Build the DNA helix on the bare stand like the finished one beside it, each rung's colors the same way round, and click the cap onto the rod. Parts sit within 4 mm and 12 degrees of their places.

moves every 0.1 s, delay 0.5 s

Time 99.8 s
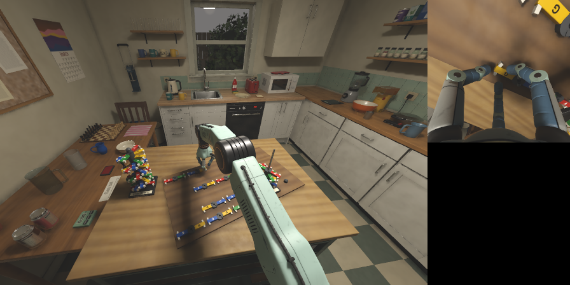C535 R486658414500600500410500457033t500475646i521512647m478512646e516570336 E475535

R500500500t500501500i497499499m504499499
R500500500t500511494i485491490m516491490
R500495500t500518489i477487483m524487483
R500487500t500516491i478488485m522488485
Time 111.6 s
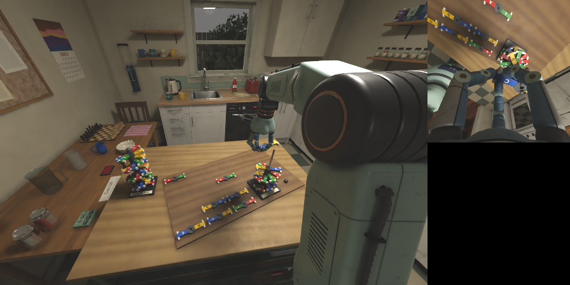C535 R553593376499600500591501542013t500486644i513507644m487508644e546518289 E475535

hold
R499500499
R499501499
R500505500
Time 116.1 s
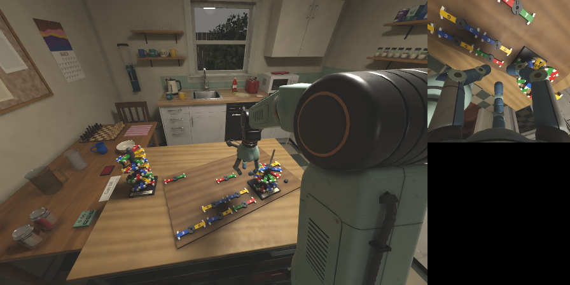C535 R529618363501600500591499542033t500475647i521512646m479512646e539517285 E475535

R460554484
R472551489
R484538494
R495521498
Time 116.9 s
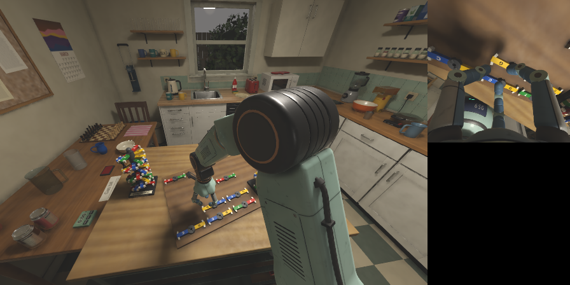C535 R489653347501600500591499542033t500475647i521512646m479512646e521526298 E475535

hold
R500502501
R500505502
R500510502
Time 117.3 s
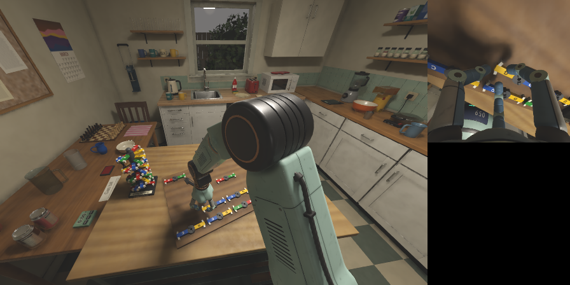C535 R489656346501600500591499542033t500475647i521512646m479512646e520527299 E475535

R500514501t500506500i495498500m504498500
R501512500t500504499i498499499m502499499
R500508500t500510496i487493495m513493495
Rt500505500i497498500m503498500
R500501500t500502502
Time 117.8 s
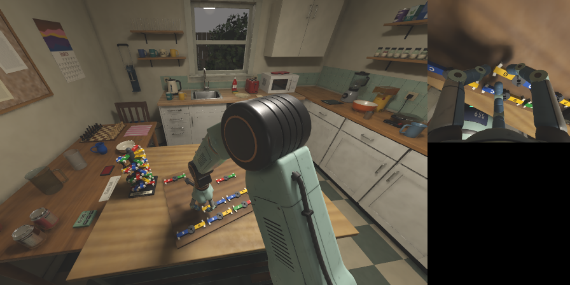C535 R489659347501600500591500542033t500475647i521512646m479512646e519528301 E475535

Rt500502499i496498498m504498498
R500500500t500512493i483490490m517491490
R500496500t500520487i474485481m526485481
R500489500t500520488
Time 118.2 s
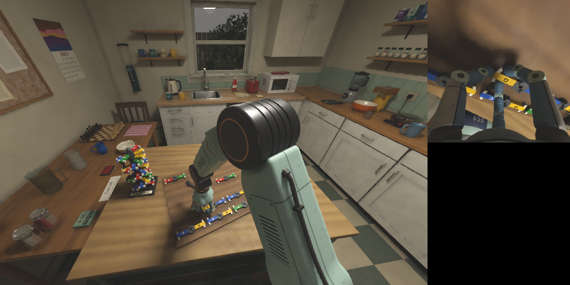C535 R489662347501600500591500542018t500483645i515508645m485508645e518530303 E475535

R501475500
R503461500500499501500t500518489
R513449503500497500500m524487484
R524445506500494500500
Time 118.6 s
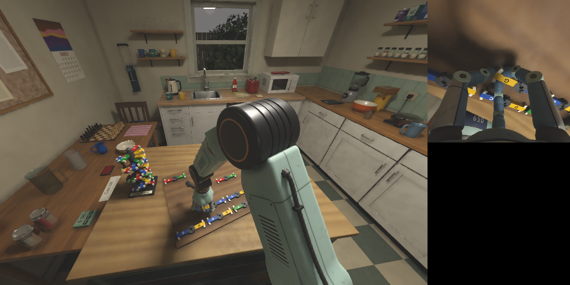C535 R489662347501600500591500542014t500485644i513507644m487508644e518530302 E475535

R536446510500491500500
R545448514500489499500
R549449515499489499500
R550450515499488499500
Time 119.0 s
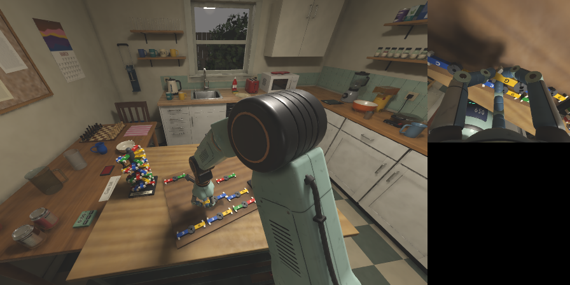C535 R491646348500600500590500544014t500486644i513507644m487507644e525523294 E475535

R550451515500488499500
R551450516500488499500
R552453516500487499500
R554458516500487498500
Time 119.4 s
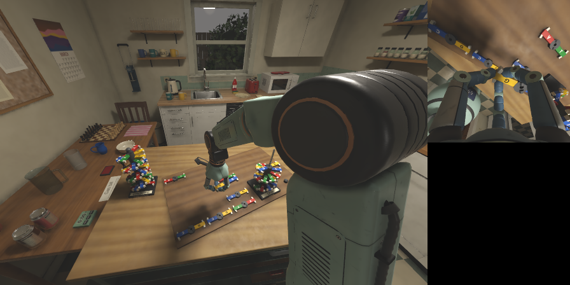C535 R509623353499600500582501557013t500486644i513507644m487508644e536516282 E475535

R555471517500487498500
R557482518499486499500
R553493517499487499500
R546499515500489499500
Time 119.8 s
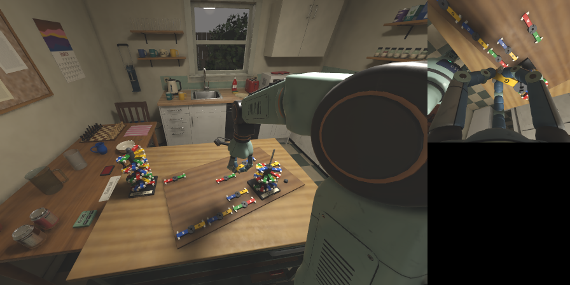C535 R530602360499600501570501571013t500486644i513507644m487508644e542514276 E475535

R532501510500492499500t500519489i476487484m523486484
R516501505500496499500
R506500502
hold
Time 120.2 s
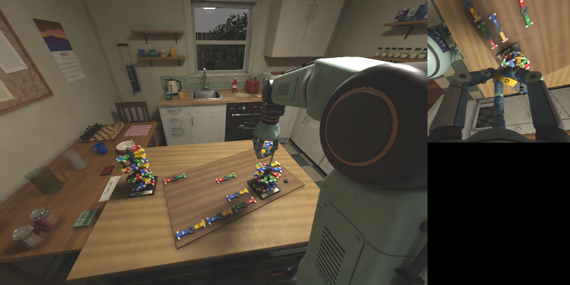C535 R554593367499600500555501584013t500486644i513507644m487508644e545515281 E475535

hold
hold
R500501500
R500502500500499500500
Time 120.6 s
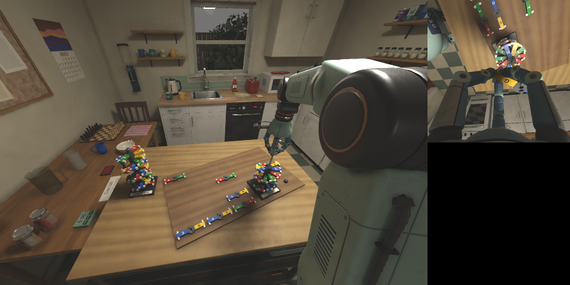C535 R563593370500600500548500588013t500486644i513507644m487507644e547516285 E475535

R500505500
R500509500
R500511500
R500512500
R500509500t500519488i477486484m523487484
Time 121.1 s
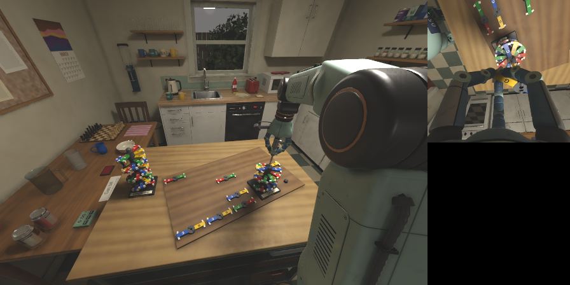C535 R563593370500600500548500588013t500486644i513507644m487507644e547516285 E475535

R500505500
hold
hold
hold
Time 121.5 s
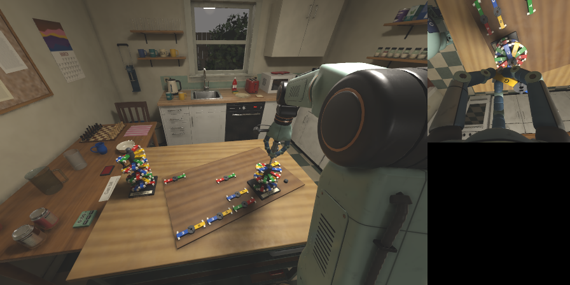C535 R563598370500600500547500588013t500486644i513507644m487507644e547517286 E475535

R500506500
R500515500
R500532501
R500544501
R500543501
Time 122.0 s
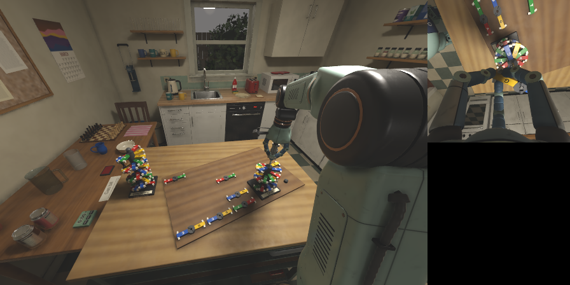C535 R563599370500600500547500588013t500486644i513507644m487507644e547517286 E475535

R500535501
R500521501
R500510501t500515491i483490489m518490489
R500504500t500506497i494496497m506497497
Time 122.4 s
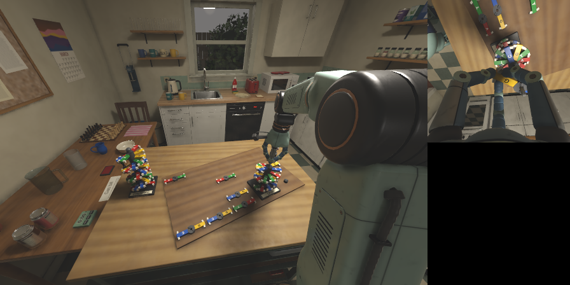C535 R563609370500600500548500588013t500486644i513507644m487507644e548518289 E475535

Rt500499500i501501500m499501500
R500499500t500497500i503502500m498502500
R500497500t500497500i503502500m497502500
hold
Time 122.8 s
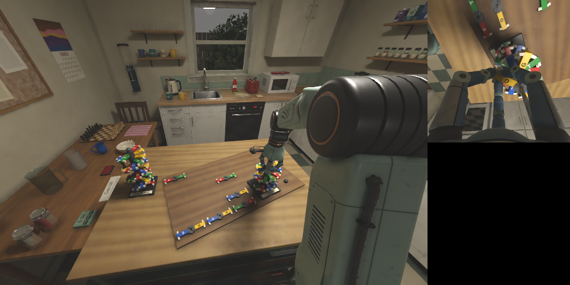C535 R563622370500600500548500588013t500485644i513507644m487507644e548520293 E475535

hold
Rt500497501i503502501m498502501
Rt500496502i504502502m497502502
R500499500t500496502i504502502m497502502
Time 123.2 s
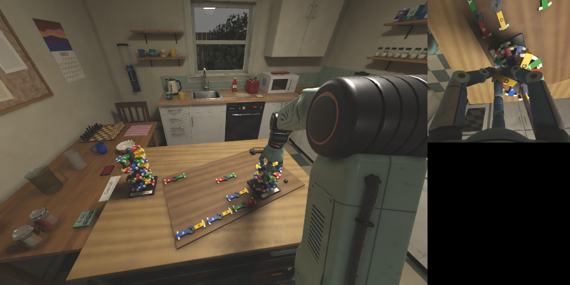C535 R563622370500600500548500588019t500482644i515508644m484508644e548520293 E475535

R500495500t500497501i503502501m497502501
R500491500
R498486499t500498500
R495483498500501500500
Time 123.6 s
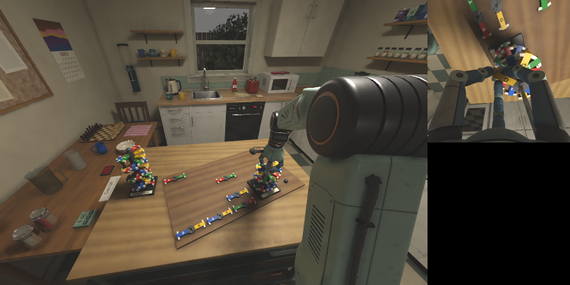C535 R563621370500600500548500588025t500480645i518510645m482510645e548520293 E475535

R482488494500504500500
R467495493500508500500
R455499504500512500500
R449504517500516500500
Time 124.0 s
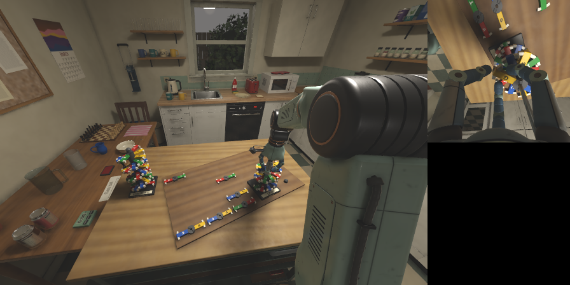C535 R563619370500600500548500588032t500476646i521512646m479512646e548519291 E475535

R447515524500518500500
R447527526500518501500
R450538526501517501500
R452546525501517501500
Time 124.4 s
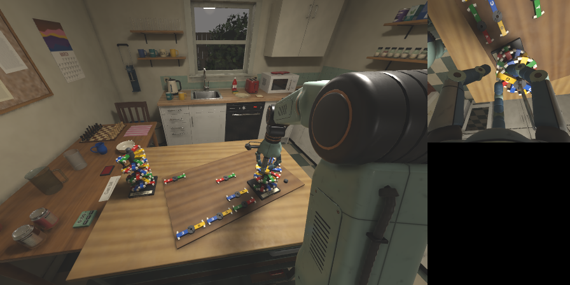C535 R553614368500600500555500584034t500475646i521512646m479512646e545518288 E475535

R454549524501516501500
R458550523501514501500
R467550518501511501500
R477547512501508501500
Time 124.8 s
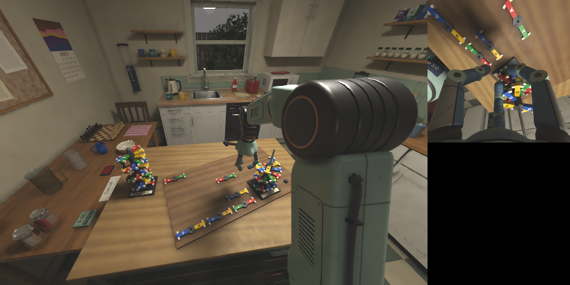C535 R530623378501600500575500567034t500475646i521512646m479512646e538524301 E475535

R489533507501504501500
R497519503
R500508500
hold
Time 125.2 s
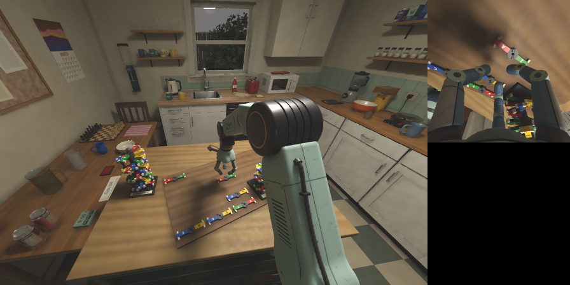C535 R511644387501600500588500548034t500475646i521512646m479512646e529537316 E475535

hold
hold
R501502501500501500500
R501506501
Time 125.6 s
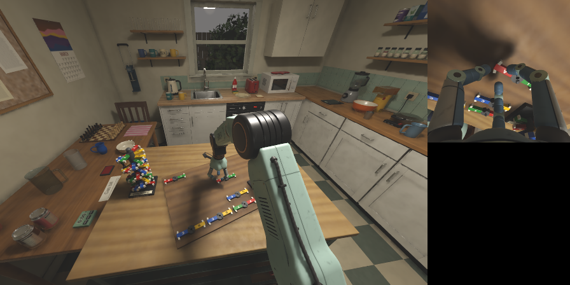C535 R506656389500600500590500543034t500475646i521512646m479512646e526542321 E475535

R501512501
R500515500t500506500i496498500m504498500
R500513500t500504499i498499499m502499499
R500508500t500510496i488493495m512493495
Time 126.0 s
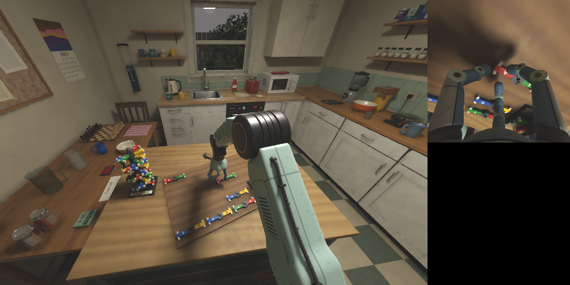C535 R506656390500600500590500543034t500475646i521512646m479512646e526542321 E475535

Rt500504500i497498500m503498500
hold
Rt500501500i498499499m502499499
Rt500513494i483490491m517490491
